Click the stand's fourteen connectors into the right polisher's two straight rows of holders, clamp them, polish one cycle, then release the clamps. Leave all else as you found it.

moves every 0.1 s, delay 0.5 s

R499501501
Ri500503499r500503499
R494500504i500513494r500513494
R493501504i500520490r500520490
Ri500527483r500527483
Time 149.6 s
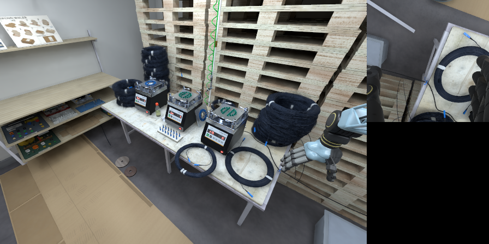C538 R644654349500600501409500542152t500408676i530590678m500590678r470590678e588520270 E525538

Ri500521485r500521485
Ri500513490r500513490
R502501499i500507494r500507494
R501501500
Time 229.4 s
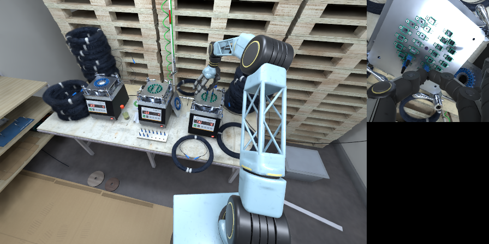C550 R549668468493600498404493473000t500488675i530602674m500509677r470596676e568560362 E498550

R500503500
R500500500
R500498500
hold
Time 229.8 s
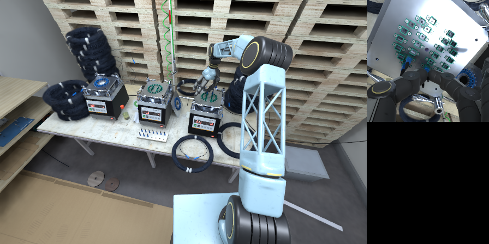C550 R549670468493600498404493473000t500488675i530602674m500509677r470596676e568561363 E498550

hold
R500499500
hold
hold
R500500500t500505498i500503498m500492497
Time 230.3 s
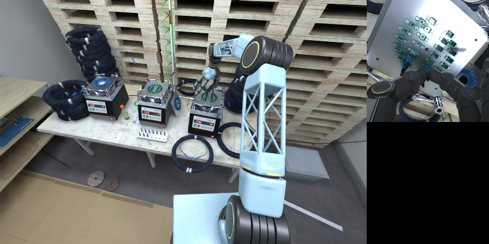C550 R549669468493600498404493473000t500488675i530602674m500509677r470596676e568561362 E498550

Rt500501500i500501500m500499500
Rt500499500m500501500
Ri500501499
Rt500499499m500500499
Rt500499499m500501499r500502499
Rt500495500i500505497m500505500r500505498
Rm500505500
Rt500497500i500509495r500510495
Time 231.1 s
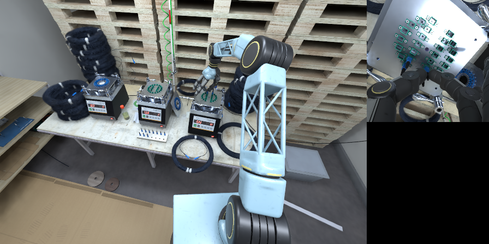C550 R549669468493600498404493473002t500486676i530602674m500511678r470596676e568561362 E498550

R500497500t500499500i500513491r500516490
R500490500r500516489
R497480497r500515489
R491471492i500506495r500510492
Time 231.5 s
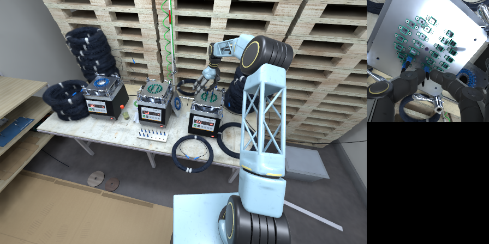C550 R549669468493600498404493473008t500483675i530604673m500514678r470599674e568561362 E498550

R480472482i500505495r500506495
R467482471i500505495r500503497
R457494462499500499500i500505496
R454499460i500508493r500501499
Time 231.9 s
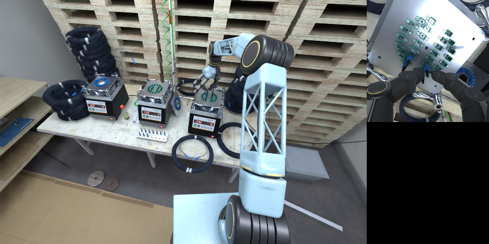C550 R549666468493600498404493473012t500481675i530616664m500516678r470615664e568560362 E498550

R454499460500499499500
R455499460i500504497
R454499460500499499500
R454500460
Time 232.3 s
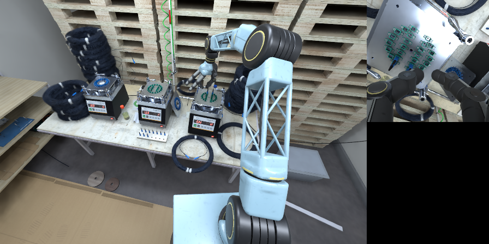C550 R539657460493600498404493473012t500481675i530618663m500516678r470623658e565551355 E498550

R453502461
R453504462500499500500
R452510466500499499500
R451517469500499499500
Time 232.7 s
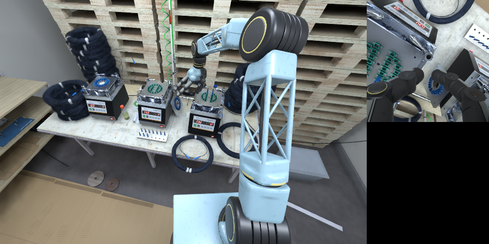C550 R520656444495600498404495472012t500481675i530625657m500516678r470624657e557540346 E498550

R451525474500499499500
R453531480
R455537486500499500500
R457542490500499500500
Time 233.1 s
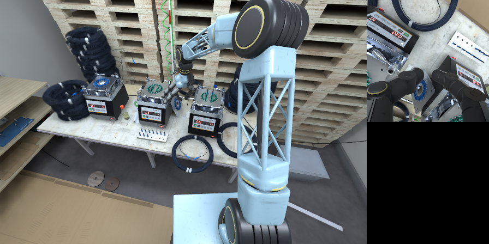C550 R504657430496600499404495472012t500481675i530625657m500516678r470624657e549533339 E498550

R460545494500499499500
R461547497501499499500
R462548499
R462548498501499500500
